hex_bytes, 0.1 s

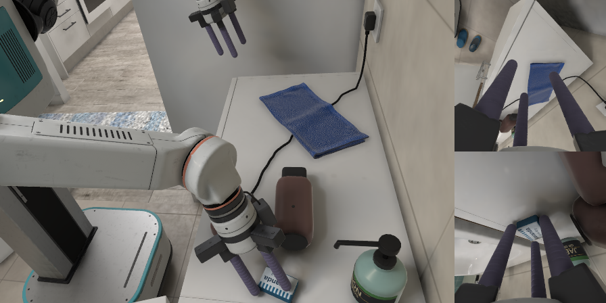R 1 540 282, 33 91 -27, 19 22 96, 48. L -40 403 898, 29 96 -3, 76 -21 61, 65. Camera 563, -9 65 75, 99 13 0

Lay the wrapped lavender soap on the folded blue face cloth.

7FE800805800800800A057FD8008068008008006F9
